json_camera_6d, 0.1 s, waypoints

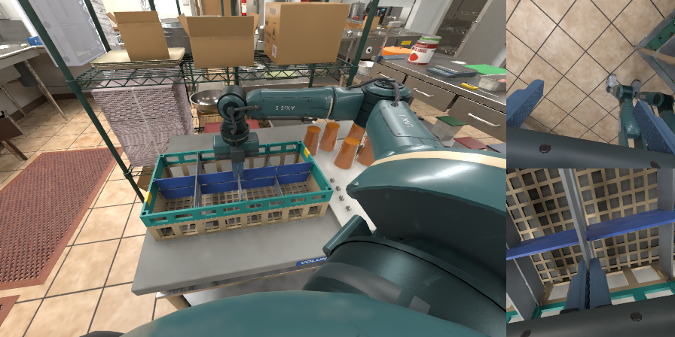R -43 15 554, 0 75 66, 99 -11 12, 2. L -554 257 103, 0 74 67, 77 -43 48, 110. Base. Head -40 42. Camera 517, 0 -74 -67
{"right": {"position": [-0.043, 0.015, 0.554], "rotation": [-0.165, -0.653, 0.739, 0.986, -0.111, 0.122], "gripper": 0.002}, "left": {"position": [-0.554, 0.257, 0.103], "rotation": [-0.640, -0.514, 0.571, 0.768, -0.428, 0.476], "gripper": 0.110}, "base": [0.000, 0.000, 0.000], "head": [-0.693, 0.732]}

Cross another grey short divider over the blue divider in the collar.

{"right": {"position": [-0.043, 0.024, 0.561], "rotation": [-0.172, -0.659, 0.732, 0.985, -0.116, 0.126], "gripper": 0.000}, "left": {"position": [-0.553, 0.256, 0.103], "rotation": [-0.640, -0.514, 0.571, 0.768, -0.428, 0.476], "gripper": 0.110}, "base": [0.000, 0.000, 0.000], "head": [-0.690, 0.732]}
